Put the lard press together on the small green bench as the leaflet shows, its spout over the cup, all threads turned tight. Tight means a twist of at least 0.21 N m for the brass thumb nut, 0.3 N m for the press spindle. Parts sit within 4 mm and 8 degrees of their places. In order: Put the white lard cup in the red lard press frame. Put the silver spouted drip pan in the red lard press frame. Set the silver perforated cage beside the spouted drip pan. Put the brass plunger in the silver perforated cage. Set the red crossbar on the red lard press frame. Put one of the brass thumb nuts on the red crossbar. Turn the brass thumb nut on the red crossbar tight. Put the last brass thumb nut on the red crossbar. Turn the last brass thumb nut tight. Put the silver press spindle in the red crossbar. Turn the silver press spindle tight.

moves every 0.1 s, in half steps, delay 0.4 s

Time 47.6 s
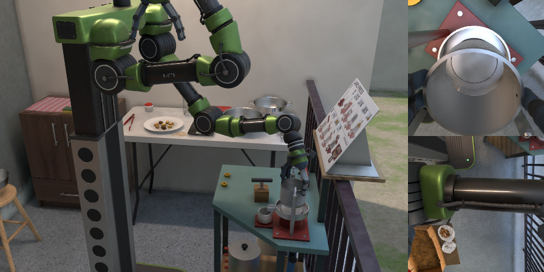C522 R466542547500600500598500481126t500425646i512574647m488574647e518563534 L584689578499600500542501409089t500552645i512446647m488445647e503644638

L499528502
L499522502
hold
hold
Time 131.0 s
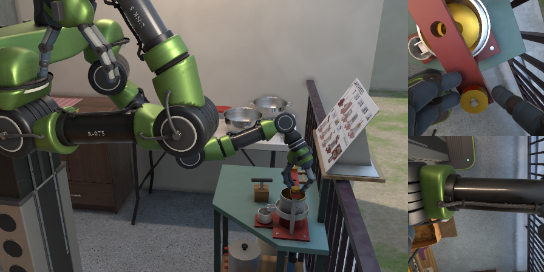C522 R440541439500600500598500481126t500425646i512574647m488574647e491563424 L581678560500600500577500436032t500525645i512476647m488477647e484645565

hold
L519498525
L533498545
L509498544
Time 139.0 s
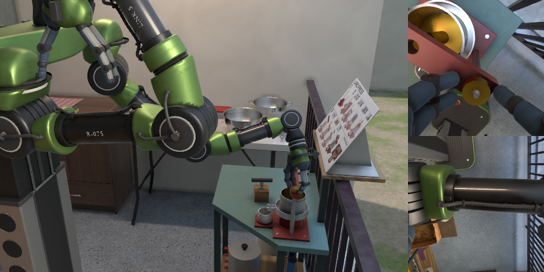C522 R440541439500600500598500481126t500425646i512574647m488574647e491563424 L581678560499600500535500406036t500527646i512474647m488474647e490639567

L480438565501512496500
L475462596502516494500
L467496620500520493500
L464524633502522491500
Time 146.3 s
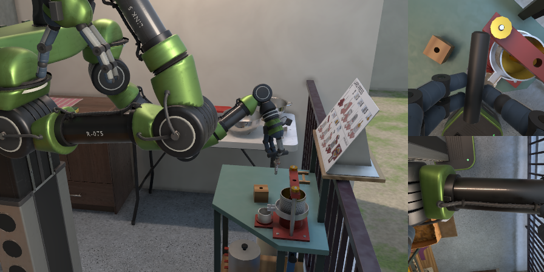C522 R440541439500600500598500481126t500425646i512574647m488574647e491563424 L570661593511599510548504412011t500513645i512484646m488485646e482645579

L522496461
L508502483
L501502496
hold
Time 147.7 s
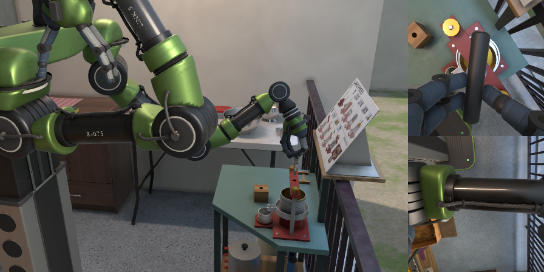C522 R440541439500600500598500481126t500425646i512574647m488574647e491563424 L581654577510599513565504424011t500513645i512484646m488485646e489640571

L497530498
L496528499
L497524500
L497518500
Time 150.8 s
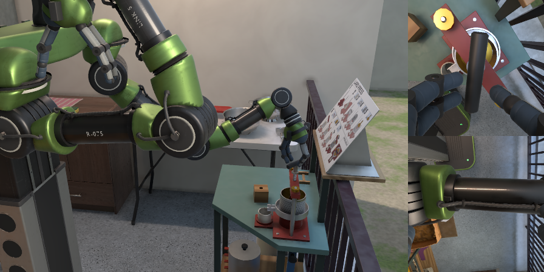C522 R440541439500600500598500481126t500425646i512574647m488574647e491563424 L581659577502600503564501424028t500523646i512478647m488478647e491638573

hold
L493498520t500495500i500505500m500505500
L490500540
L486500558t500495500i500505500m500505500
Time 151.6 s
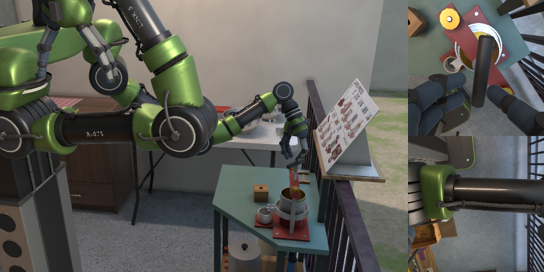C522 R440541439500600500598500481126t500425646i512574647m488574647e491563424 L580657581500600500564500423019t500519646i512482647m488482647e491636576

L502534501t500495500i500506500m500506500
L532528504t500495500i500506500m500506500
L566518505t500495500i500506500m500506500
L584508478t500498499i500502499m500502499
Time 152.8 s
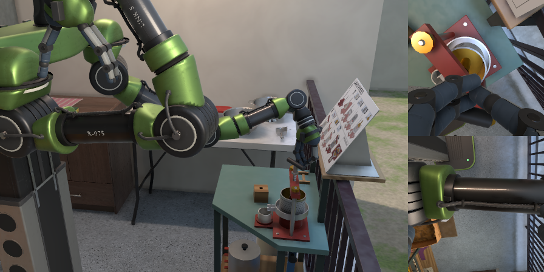C522 R440541439500600500598500481126t500425646i512574647m488574647e492563424 L591664575500600500564500423000t500502643i512497646m488497646e497631573

L490512606
L546510592t500491495i500506497m500508496
L582506560t500498499i500501499m500502499
L596502503t500502501i500499500m500499500
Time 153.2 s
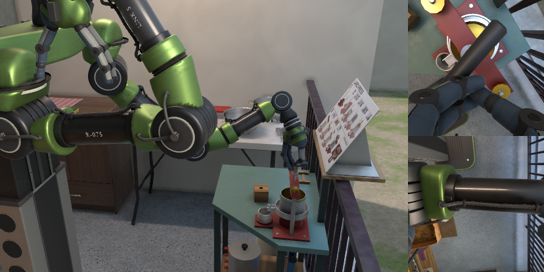C522 R439542438500600500598500481126t500425646i512574647m488574647e491563424 L577664576501600501564500423000t500503643i512500645m488498646e487642573

L585502454i500499500
L548502413
L503502397t500502501
L450502410t500496498i500505498m500506497
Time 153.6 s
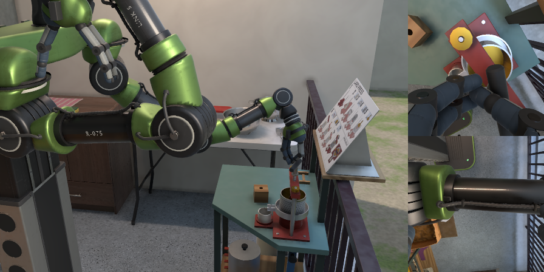C522 R439541439500600500598500481126t500425646i512574647m488574647e491563424 L586666588500600500564500424000t500502643i512496646m488496646e494633579

L410502437t500490495i500510496m500514494
L390506489t500488494i500511495m500511495
L397508540
L436510582t500488494i500509495m500509495
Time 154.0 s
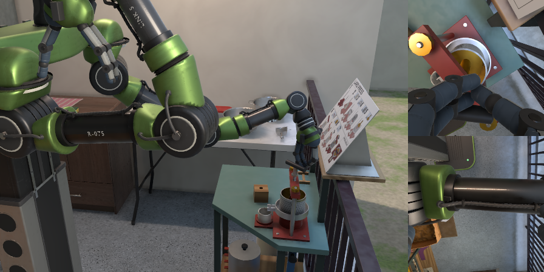C522 R440541439500600500598500481126t500425646i512574647m488574647e491563424 L592666575500600500564500423000t500503644i512496646m488496646e497631573

L480512605m500510495
L536512595t500491496i500504498m500507497
L578506569t500498499i500499500m500502499
L595504514t500503501i500498501m500499500
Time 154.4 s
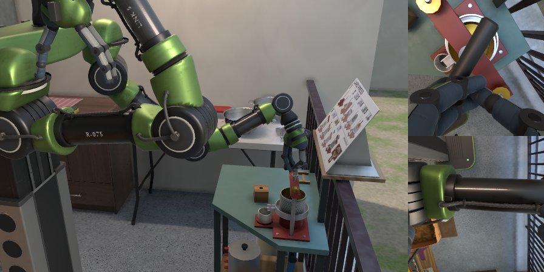C522 R439542438500600500598500481126t500425646i512574647m488574647e491562424 L577666575501600501564500423000t500503643i512501644m488498645e487642573

L589502462
L553504417i500499500
L509502396
L456502406
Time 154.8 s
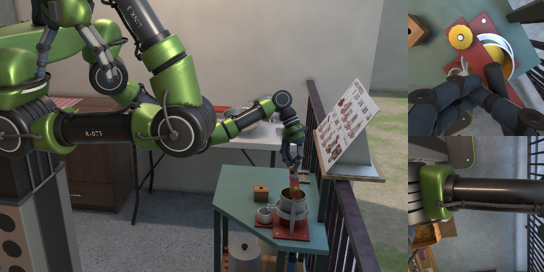C522 R439541439500600500598500481126t500425646i512574647m488574647e491563424 L585668588500600500564500423000t500502643i512497646m488496646e493633579

L416502432t500496498i500504498m500508497
L392506481t500490495i500508496m500510496
L395508533t500488493i500510495m500510495
L429510577t500489494i500509496m500509496
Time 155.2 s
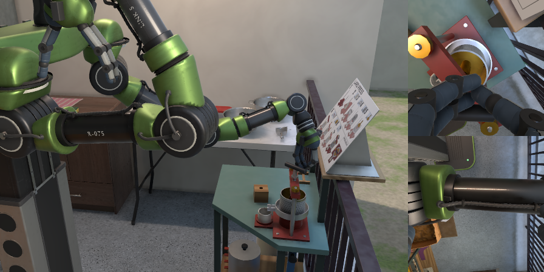C522 R440541439500600500598500481126t500425646i512574647m488574647e491563424 L592668575500600500564500423000t500504643i512497646m488495646e496631574

L471512604t500489494
L526512598t500489495
L572508574t500494498i500501499m500505498
L593504523t500501501i500497501m500499500
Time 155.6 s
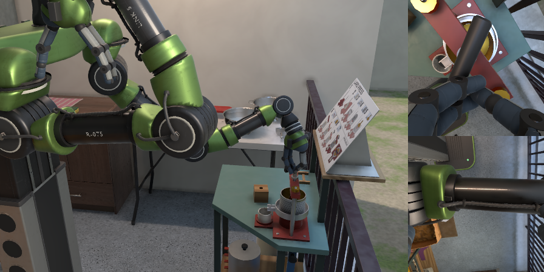C522 R439541438500600500598500481126t500425646i512574647m488574647e491562424 L578668575501600501564500423000t500503643i512502643m488498645e486642573

L592502472t500500501i500500499m500502499
L560504425t500494497i500506497m500507496
L519502399t500490494i500510495m500512494
L464502405m500512495
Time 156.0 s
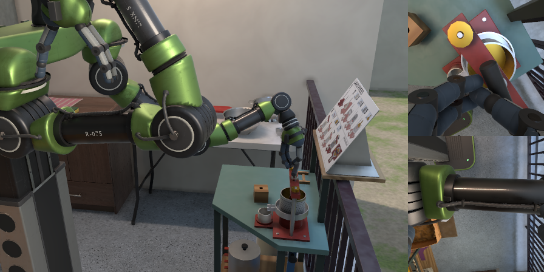C522 R439541439500600500598500481126t500425646i512574647m488574647e491563424 L585670588500600500564500423000t500502643i512498645m488496646e492635579

L421500425t500490495i500510496
L394504475
L392508523
L422510569
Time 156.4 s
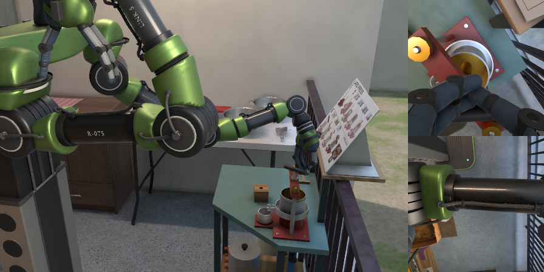C522 R440541439500600500598500481126t500425646i512574647m488574647e491563424 L592670576500600501564500423000t500501642i512498645m488497645e496631574

L463512598i500506497
L517512593t500490495i500504497m500508495
L557508574t500496498i500501499m500504498
L559502542t500502501i500498501m500499500
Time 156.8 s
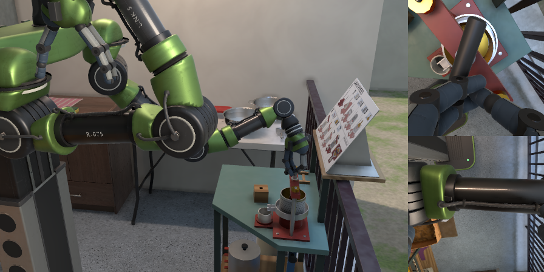C522 R439541438500600500598500481126t500425646i512574647m488574647e491562424 L578670574501600501564500423000t500502643i512502644m488498646e486643572

L537500518t500503501i500498500
Lt500499499i500504498m500505497
Lt500494497i500509496m500511495
Lt500492496i500511495m500512494
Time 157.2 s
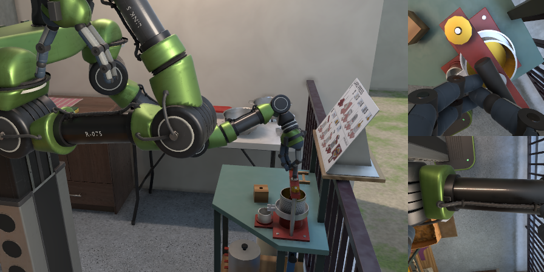C522 R439541439500600500598500481126t500425646i512574647m488574647e491563424 L583671587500600500564500423000t500500642i512497646m488496646e490637578

hold
L506504499i500511495m500512495
L512504497
L515504496
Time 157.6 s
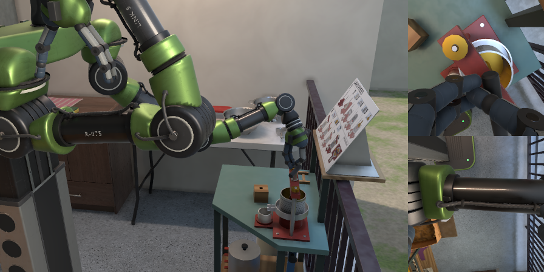C522 R439541439500600500598500481126t500425646i512574647m488574647e491563424 L584671587500600500564500423000t500498641i512497645m488496646e492635579

L514504495
hold
hold
hold
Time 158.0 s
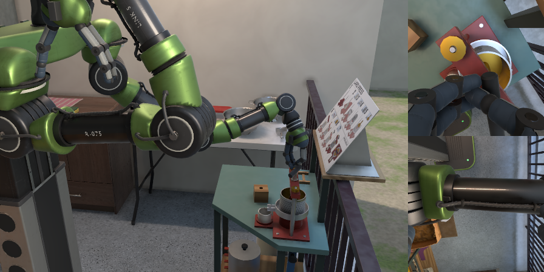C522 R439541439500600500598500481126t500425646i512574647m488574647e491563424 L585671587500600500564500423000t500497641i512497645m488496646e493634579

hold
L492504501
L478504503
L466504499
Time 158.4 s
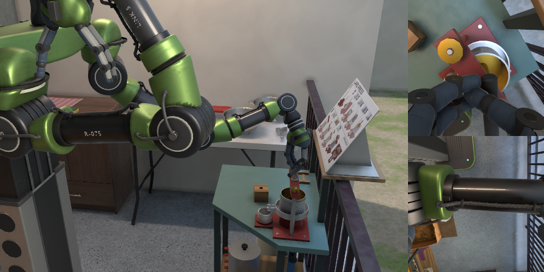C522 R439541439500600500598500481126t500425646i512574647m488574647e492563424 L586671587500600500564500423000t500497640i512497645m488496646e493634579

L457502490
L463488489m500510495
L473472492t500492496
L487456498
L493452500
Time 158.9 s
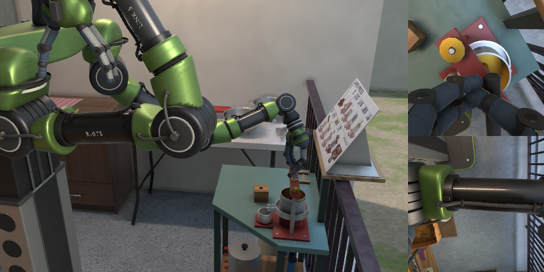C522 R440541439500600500598500481126t500425646i512574647m488574647e491563424 L584672587500600500564500423000t500499641i512498645m488498646e490637578

L497462500
Lt500494497i500507497m500508496
Lt500501501i500502500m500502499
Lt500505502i500499501m500499500
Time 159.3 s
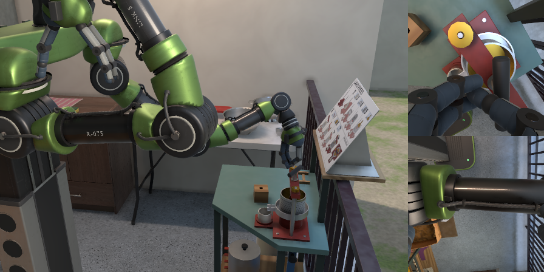C522 R439541439500600500598500481126t500425646i512574647m488574647e491563424 L580668586500600500564500423000t500499642i512498645m488498646e489638578

Lt500505502i500499500m500499500
Li500499500
hold
L498496499t500504501i500498500m500499500
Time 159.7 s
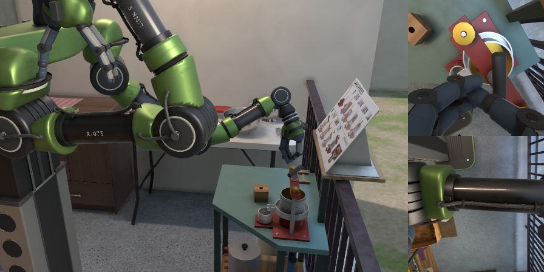C522 R440541439500600500598500481126t500425646i512574647m488574647e491563424 L580664586500600500564500423000t500500642i512498646m488497646e490638578

L496484502t500513503i500490502m500491502
L490470507500496500500t500529504i500474503m500475502
L468460529500488500500t500537502i500466501m500470501
L443462552500478500500t500528500i500472499m500473499
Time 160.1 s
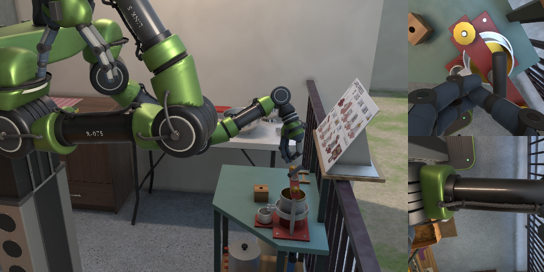C522 R439541439500600500598500481126t500425646i512574647m488574647e491563424 L580664586500600500564500424000t500501642i512497646m488496646e490637578

L419478577500468500500t500515499
L406498591500462500500i500493499
L402520596500462500500t500501500i500498500
L406530591500464500500m500499500
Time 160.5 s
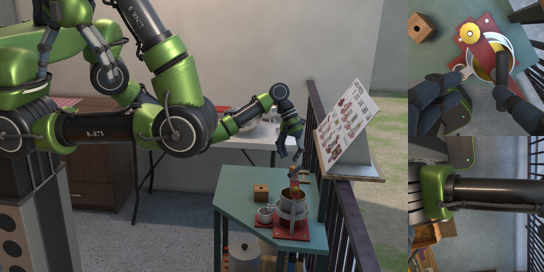C522 R440541439500600500598500481126t500425646i512574647m488574647e491563424 L577659590500600500568500427050t500536646i512467648m488469648e488638580

L423530572500470500500t500499500
L444524551500478500500i500501500
L468514529m500501499
L484506515
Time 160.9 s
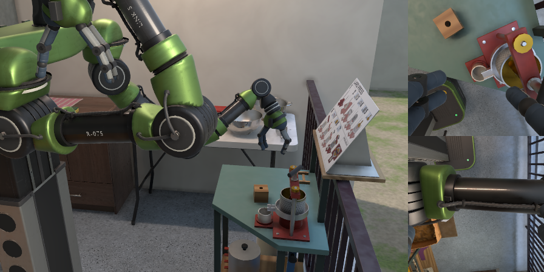C522 R439541439500600500598500481126t500425646i512574647m488574647e491563424 L562661604501600500581500442063t500540645i512461647m488461647e478646584

L492502504m500501500
hold
hold
hold
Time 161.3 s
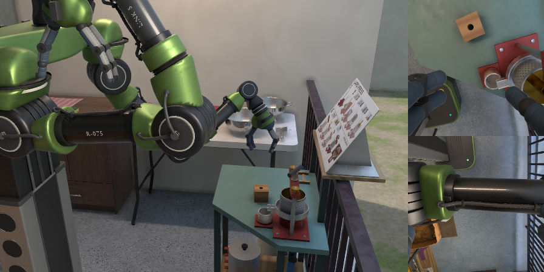C522 R440541439500600500598500481126t500425646i512574647m488574647e491563424 L556664611501600500586499450061t500540645i512461647m488462646e472650585

hold
hold
hold
hold
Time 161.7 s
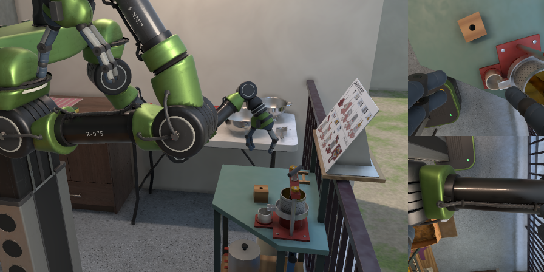C522 R440541439500600500598500481126t500425646i512574647m488574647e491563424 L555664611501600500587500450061t500540645i512461647m488462647e472650585

hold
hold
hold
hold
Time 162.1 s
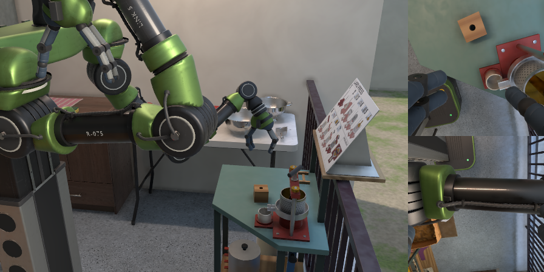C522 R440541439500600500598500481126t500425646i512574647m488574647e491563424 L555664611500600500586500450061t500540645i512461647m488462647e472650585

done
